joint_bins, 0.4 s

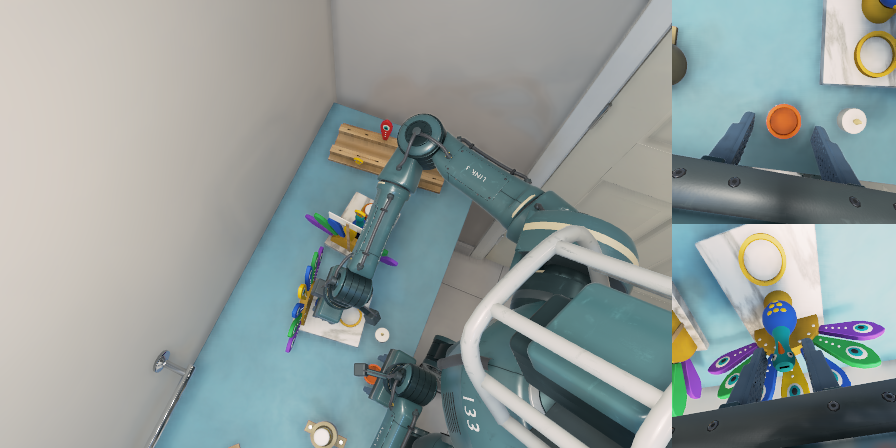R joints 79 28 -107 113 50 -73 91, 421 -65 118, 35 3 -94, -8 100 0, 40. L joints 26 22 -86 125 8 -102 -94, 247 30 52, 34 -1 -94, -5 -100 -1, 64. Torso joints 487. Base. Camera 253 124 1163, 19 -32 -93, -91 -42 -4

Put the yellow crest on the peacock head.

143 142 145 143 151 110 132 100 128 128 128 128 128 128 128 149 128 128 128 128
